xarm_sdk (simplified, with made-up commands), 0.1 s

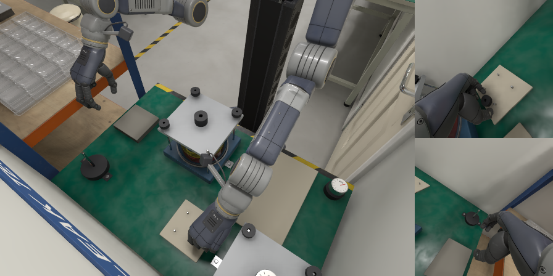R 535 -205 174, 0 9 -100, 100 -1 0, 52, tips 15 13 125, 24 80 126, 6 80 125, -10 40 66, -22 39 60. L 653 212 27, 0 0 -100, -97 22 0, 23, tips 16 -20 124, 16 -73 126, 6 -44 74, -10 -40 66, -21 -39 60. Base. Camera 761 305 691, -44 -32 -84, -56 83 -2
right.set_servo_cartesian([535.4, -204.7, 173.6, -179.9, -5.0, 89.4])
right.set_gripper_position(458)
right.move_thumb(15.0, 13.4, 124.6)
right.move_index(24.3, 79.9, 125.5)
right.move_middle(5.8, 80.3, 125.2)
right.move_ring(-9.6, 40.3, 66.1)
right.move_little(-21.5, 39.3, 59.6)
left.set_servo_cartesian([653.3, 212.2, 27.3, -179.9, 0.1, -102.9])
left.set_gripper_position(206)
left.move_thumb(15.5, -20.2, 124.4)
left.move_index(15.5, -73.2, 125.6)
left.move_middle(6.5, -43.8, 74.4)
left.move_ring(-9.8, -40.2, 66.2)
left.move_little(-21.5, -38.8, 59.7)
base.move(0.0, 0.0, 0.0)

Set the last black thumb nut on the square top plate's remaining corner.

right.set_servo_cartesian([535.1, -204.7, 173.7, -179.9, -5.0, 89.4])
right.move_index(24.2, 80.7, 125.5)
right.move_middle(5.8, 81.2, 125.6)
right.move_ring(-9.6, 40.1, 65.4)
right.move_little(-21.4, 39.4, 59.7)
left.set_servo_cartesian([653.5, 212.1, 25.9, -179.8, 0.1, -102.9])
left.move_thumb(15.4, -20.2, 124.4)
left.move_index(15.7, -73.7, 125.6)
left.move_middle(5.7, -43.9, 74.2)
left.move_ring(-9.9, -40.2, 65.7)
left.move_little(-21.6, -38.8, 59.5)
base.move(0.1, 0.0, 0.0)
